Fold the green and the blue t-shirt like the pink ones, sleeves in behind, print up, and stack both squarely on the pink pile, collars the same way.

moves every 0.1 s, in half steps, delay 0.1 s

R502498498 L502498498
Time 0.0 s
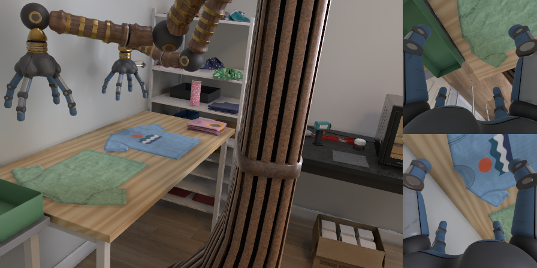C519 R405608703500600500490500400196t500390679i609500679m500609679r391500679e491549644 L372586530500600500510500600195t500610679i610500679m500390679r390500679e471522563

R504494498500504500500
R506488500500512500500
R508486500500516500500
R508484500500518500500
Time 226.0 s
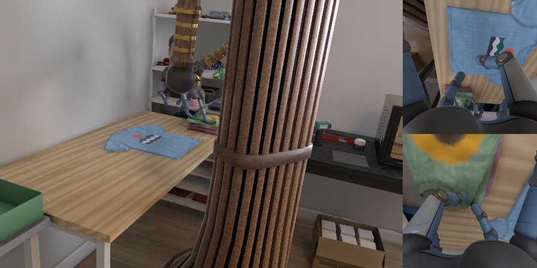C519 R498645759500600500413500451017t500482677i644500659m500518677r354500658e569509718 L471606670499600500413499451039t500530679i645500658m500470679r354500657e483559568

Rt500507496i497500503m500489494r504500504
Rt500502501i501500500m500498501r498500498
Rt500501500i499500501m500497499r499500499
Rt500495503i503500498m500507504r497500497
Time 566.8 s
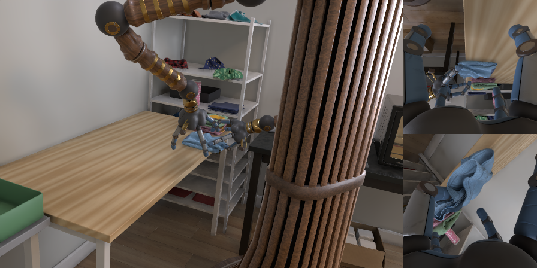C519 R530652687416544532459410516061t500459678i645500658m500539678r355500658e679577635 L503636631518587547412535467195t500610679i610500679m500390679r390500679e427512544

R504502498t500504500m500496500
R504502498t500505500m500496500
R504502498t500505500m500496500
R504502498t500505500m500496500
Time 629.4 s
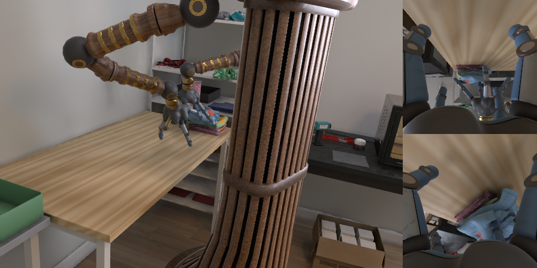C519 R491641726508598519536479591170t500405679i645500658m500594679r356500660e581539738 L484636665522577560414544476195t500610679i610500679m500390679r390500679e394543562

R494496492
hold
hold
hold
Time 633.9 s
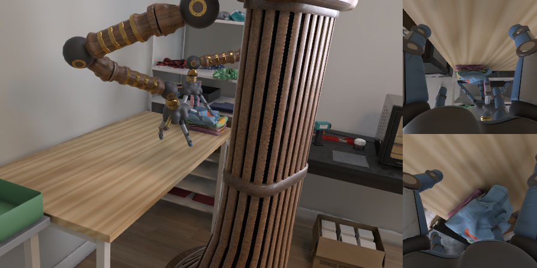C519 R492636740500600500537500593150t500415679i646500657m500585679r356500659e592537738 L484636665522577560414544476195t500610679i610500679m500390679r390500679e394543562

R502504504
R502502506
R502500506t500499500m500501500
R504498506
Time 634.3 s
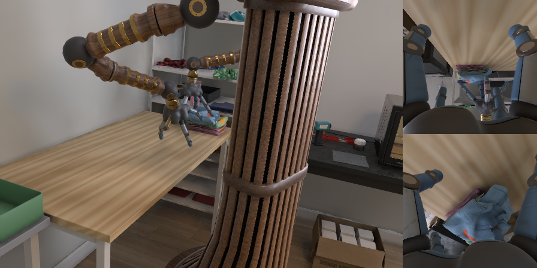C519 R492637742500600500537500593150t500415679i646500657m500585679r356500659e593538738 L484636665522577560414544476195t500610679i610500679m500390679r390500679e394543562

R504496508t500498500m500502500
R504496510m500502500
R504498510t500498500m500503500
R504498508t500498500
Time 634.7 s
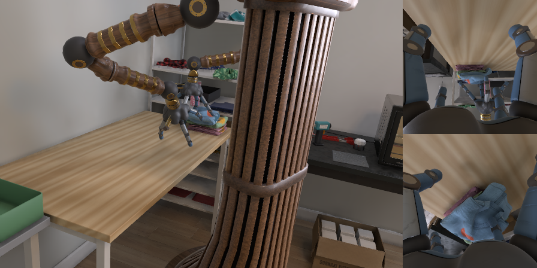C519 R493637744500600500537500593154t500413679i646500657m500586679r356500659e593538738 L485636665522577560414544476195t500610679i610500679m500390679r390500679e394543562

R502498508t500498500m500502500e492492504
R502498510t500498500m500502500
R502498510t500498500m500502500
R504498508t500498500m500503500
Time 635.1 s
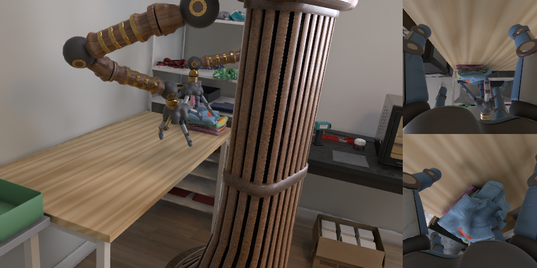C519 R493637747500600500537500593158t500411679i646500657m500589679r356500659e593536738 L484636665522577560414544476195t500610679i610500679m500390679r390500679e394543562

R504496506t500498500
R502496506t500498500m500503500
R502498508t500498500
R502498506t500498500m500503500
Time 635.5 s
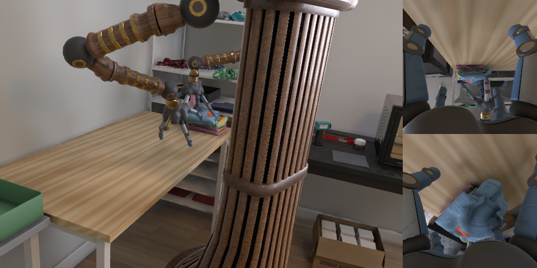C519 R494637749500600500537500593163t500409679i646500657m500591679r356500659e594536738 L485636665522577560414544476195t500610679i610500679m500390679r390500679e394543562

R502496506t500498500
R502496506t500497500m500503500
R502496506
R500496506t500497500m500503500
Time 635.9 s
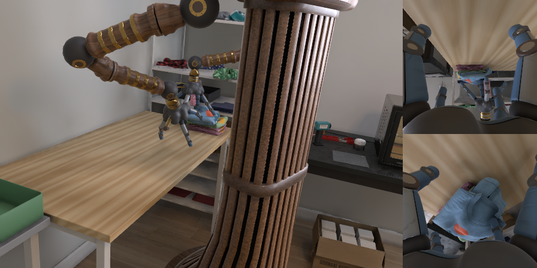C519 R494637751500600500537500593168t500406679i646500657m500594679r356500659e594536738 L484636665522577560414544476195t500610679i610500679m500390679r390500679e394543562

R500496506
R502496504t500497500m500503500
R502496504
R500496504t500497500m500504500
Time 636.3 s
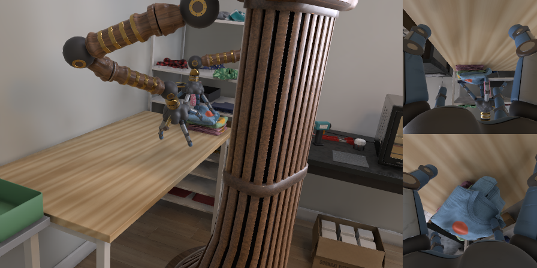C519 R494636752500600500537500593175t500403679i646500657m500597679r356500659e594536738 L484636665522577560414544476195t500610679i610500679m500390679r390500679e394543562

R500496504
hold
hold
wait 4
R500490498500498500500
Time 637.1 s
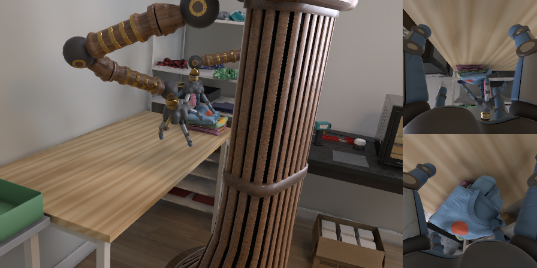C519 R494636754500600500537500593181t500400679i646500657m500600679r356500659e594536738 L485636665522577560414544476195t500610679i610500679m500390679r390500679e394543562

R500480498
R502476498500498500500
R502476498
R502474498500498500500e498482506
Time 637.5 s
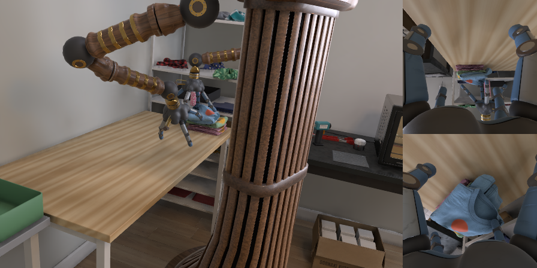C519 R495633754500600500536500593181t500400679i646500657m500600679r356500659e594534739 L484636665522577560414544476195t500610679i610500679m500390679r390500679e394543562

R504472498500496500500
R506470500
R508470502500498500500
R510468502500498500500
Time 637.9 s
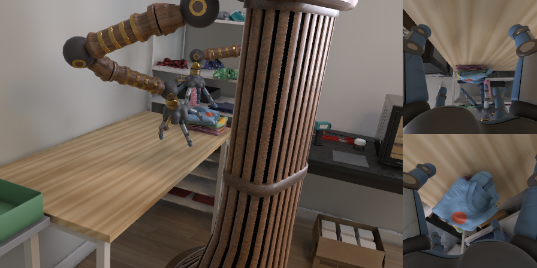C519 R496627754500600500534500594181t500400679i646500657m500600679r356500659e596530740 L484636665522577560414544476195t500610679i610500679m500390679r390500679e394543562

R512468504500496500500
R516470506
R520470506500498498500e510478504
R520470506500498498500e512476504
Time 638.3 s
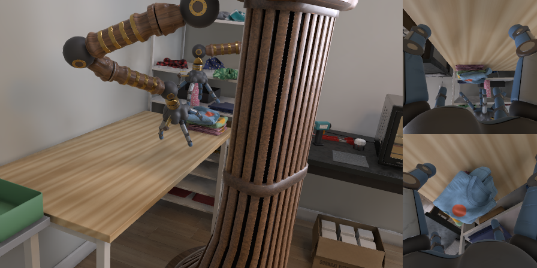C519 R499620756500600500532500595181t500400679i646500657m500600679r356500659e599527740 L485636665522577560414544476195t500610679i610500679m500390679r390500679e394543562

R522470508500496500500
R524470508
R524470510500498500500
R522472510500498500500
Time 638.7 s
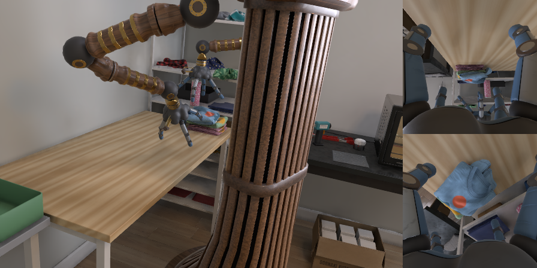C519 R504614758500600500530500595181t500400679i646500657m500600679r356500659e604522740 L485636665522577560414544476195t500610679i610500679m500390679r390500679e394543562

R524476510500498500500
R522478508500498500500
R522478506500498498500
R520478506500498498500e510484500
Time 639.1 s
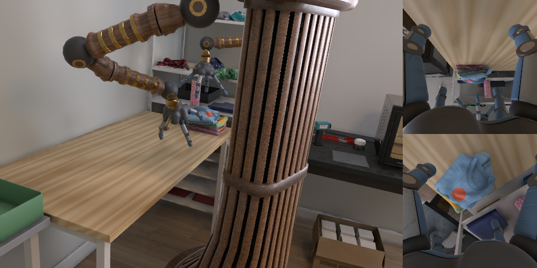C519 R509609761500600500528500596181t500400679i646500657m500600679r356500659e609520739 L485636665522577560414544476195t500610679i610500679m500390679r390500679e394543562

R516480506500498500500e508486500
R510488502e500490502
Re496498502
hold
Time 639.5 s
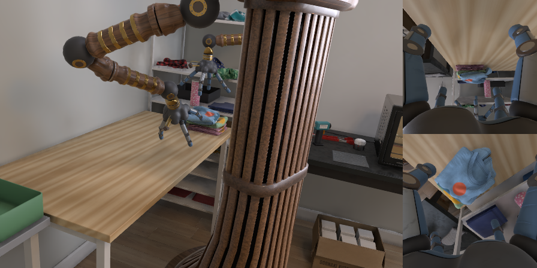C519 R512606762500600500527500596181t500400679i646500657m500600679r356500659e612516739 L485636665522577560414544476195t500610679i610500679m500390679r390500679e394543562

hold
R498498492502492500500t500507500m500496500r498500498
R498498488504484502500t500513500m500490500
R498498486506480504500m500490500
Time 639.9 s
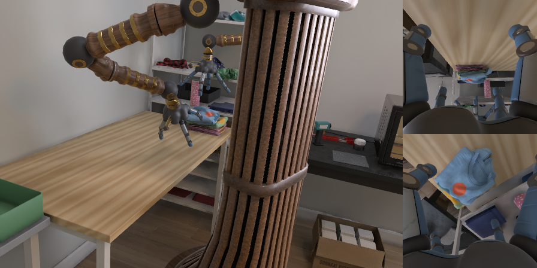C519 R511606762500600501523500597175t500404679i646500657m500598679r356500660e612516739 L484636665522577560414544476195t500610679i610500679m500390679r390500679e394543562

R500498484506480504500t500507500m500490500
R498500482506478502500t500503500m500490500
R498500482506476502500t500503500m500489500
R498500482506474504500t500505500m500489500e508494498
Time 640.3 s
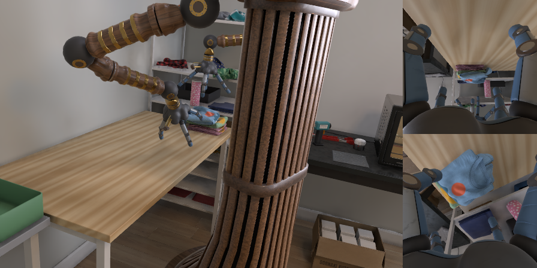C519 R511607759497600505506496600152t500414679i646500657m500585679r357500660e614516738 L485636665522577560414544476195t500610679i610500679m500390679r390500679e394543562

R500500482506472504500t500507500m500489500
R502500484508472504500t500508500m500489500
R502500482508472504500t500508500m500489500
R500500482506470504500t500507500m500489500
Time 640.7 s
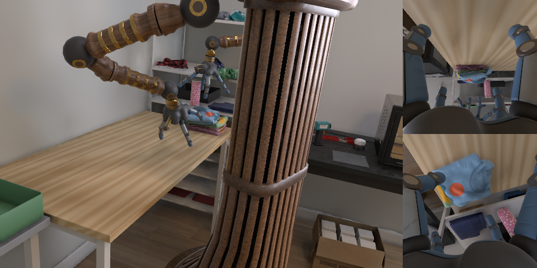C519 R511607756492599509485490598131t500422679i646500657m500572679r357500660e617515737 L485636665522577560414544476195t500610679i610500679m500390679r390500679e394543562

R500500482506470504500t500507500m500488500
R504502484508470504500t500507500m500488500e512492496
R506502484508470504500t500510500m500495500e518492494
R506502484508468504500t500512500m500494500e520496492
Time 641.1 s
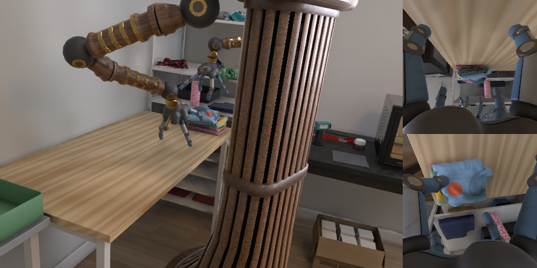C519 R511608753487598512463484591109t500431679i646500657m500559679r357500660e621514736 L484636665522577560414544476195t500610679i610500679m500390679r390500679e394543562

R506504486508468504500t500512500e520496492
R510504488506468504500t500502499m500493498e518494492
R510504490506470504500t500508498i496500504m500484496r500500499e524494490
R512504490508470506500t500501500i499500500m500499500r497500497e522496488
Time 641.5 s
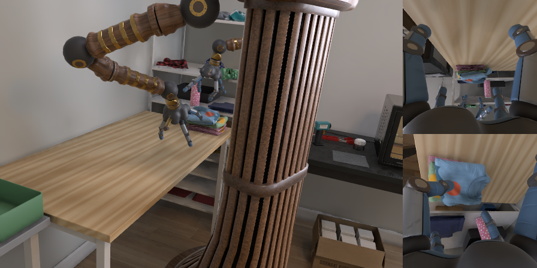C519 R513609751481597513442478578093t500441679i646500657m500553679r357500660e626513734 L485636665522577560414544476195t500610679i610500679m500390679r390500679e394543562

R512506490508470506500t500508499i498500502m500494499r498500499
R514504492508470504500t500500501i502500498m500508502r497500497
R514504492506472504500r495500496
R514506494506472504500
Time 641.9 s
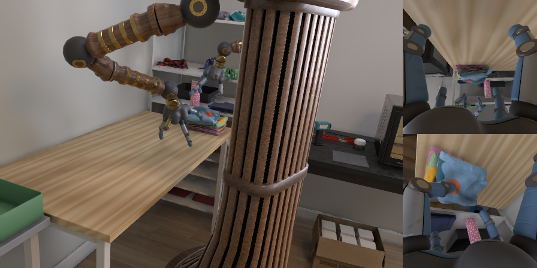C519 R515610749474596514426471561084t500446678i645500658m500550678r357500660e632511731 L485636665522577560414544476195t500610679i610500679m500390679r390500679e394543562

R514506494506472504500i503500497
R514506494506474504500
R514504496506476502500e512488494
R512504496506478502500e510486496
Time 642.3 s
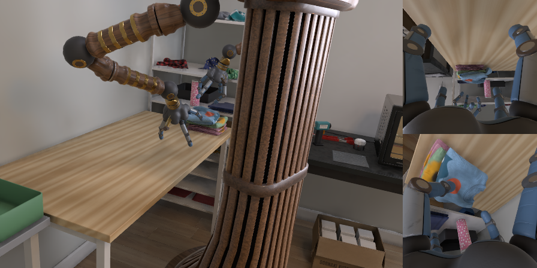C519 R518612749468594512416466543090t500445679i643500660m500554679r354500657e637510728 L485636665522577560414544476195t500610679i610500679m500390679r390500679e394543562

R510504496506480504500e508486496
R510504496504480504500e506490496
R512502496504482502500
R512504496504490506500
